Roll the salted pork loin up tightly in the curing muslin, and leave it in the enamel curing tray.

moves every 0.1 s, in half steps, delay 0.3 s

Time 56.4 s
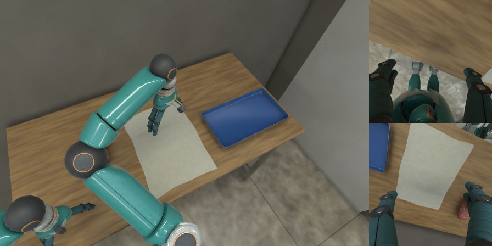C558 R489656353500600501436500423126t500425646i512574647m488574647e444621298 L417684269500600500564500577126t500575645i512426647m488426647e364638217

hold
R500494500 L500494500
R502482500e499498508 L500482500e502494502
R504466498502500502500e499490512 L502466500502500502500e504482502
R502454498e503476508 L502454500e506468497
R502446498e509468505 L502446498e510460495
R502450498e508468503 L502450498e510460495
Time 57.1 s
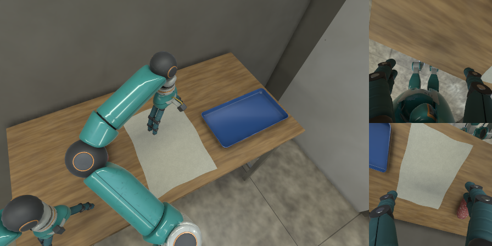C558 R489653353500600501436501423126t500425646i512574647m488574647e444620299 L417681269500600501564500577126t500575645i512426647m488426647e364638217

R502454500500500502500e510464501 L500454500500500502500e511458493
R502452500e512460497 L500452500e513452491
R502454498e512460495 L502454500e513452487
R502456498e513462491 L502454498e514452484
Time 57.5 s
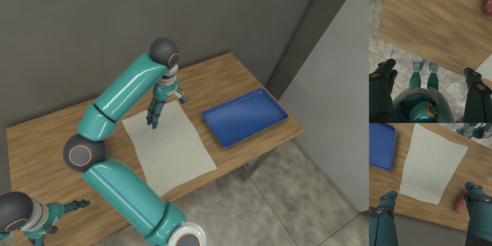C558 R489642353499600502436501423126t500425646i512574647m488574647e445614300 L417670269499600501564500577126t500575645i512426647m488426647e366630216

R502458500e515462490 L500456500e516450482
R500464500e515466488 L500462500e518456482
R498464500e519468486 L500464500e520458480
R498466502e523470486 L500468500e524460477
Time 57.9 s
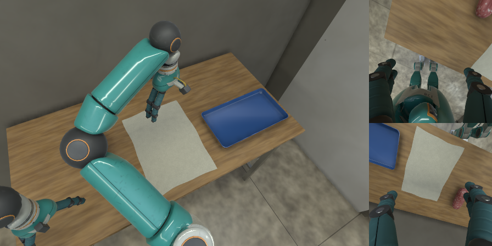C558 R490631352498600502436500423126t500425646i512574647m488574647e448605299 L417659268498600502564500577126t500575645i512426647m488426647e369619213

R496480504e523480486 L498480502500500498500e526468477
R492500505498500498500e515500492 L496498502498500496500e518488484
R492508505498500496500e504512502 L494508503e506504495
R494508505 L496510502
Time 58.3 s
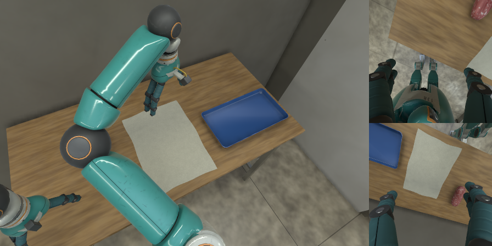C558 R490623353498600502436500423126t500425646i512574647m488574647e452598296 L418652268498600502564500577126t500575645i512426647m488426647e374609209

hold
hold
hold
E553500
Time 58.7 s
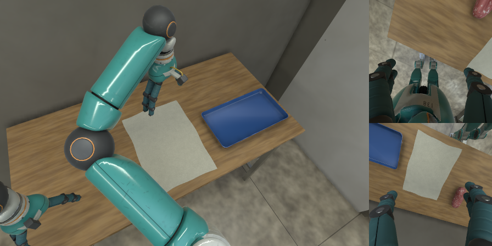C558 R488625354501600500436501423126t500425646i512574647m488574647e454599296 L417654269501600500564500577126t500575645i512426647m488426647e376609207

hold
hold
hold
R502498498
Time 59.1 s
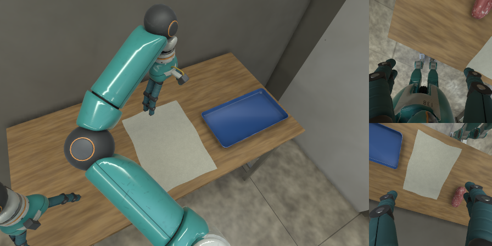C558 R489624353500600501436501423126t500425646i512574647m488574647e454599295 L417653269500600500564500577126t500575645i512426647m488426647e376608207

hold
B500499499
B501496497
B501492494
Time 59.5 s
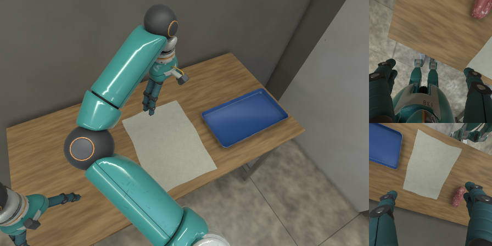C558 R489624353500600501436501423126t500425646i512574647m488574647e454599295 L417653269500600501564500577126t500575645i512426647m488426647e376608207

B502488491
B503484487
B503480484
B504477481
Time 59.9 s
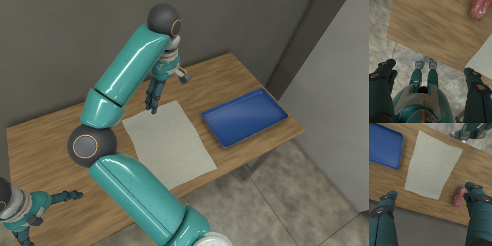C558 R491624355500600501435501424126t500425646i512574647m488574647e456599297 L419653271500600501565499576126t500575645i512426647m488426647e377608210

B504474479
B505471477
B505468475
B505466473
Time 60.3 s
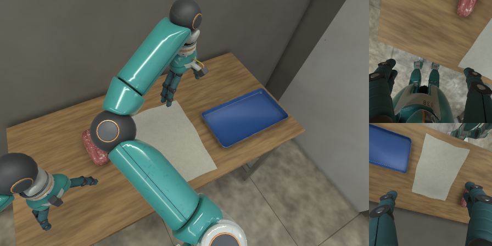C558 R504624362500600501431501427126t500425646i512574647m488574647e464599305 L427653282500600501569500573126t500575645i512426647m488426647e382608222

B505464471
B506463470
B506462469
B506461469
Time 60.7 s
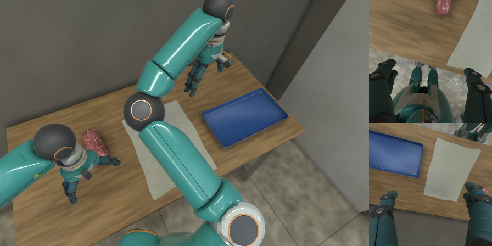C558 R524624372500600501426501433126t500425646i512574647m488574647e479599318 L441653298500600501574500567126t500575645i512426647m488426647e391608240

B506461468
B506462469
B505463470
B505464471
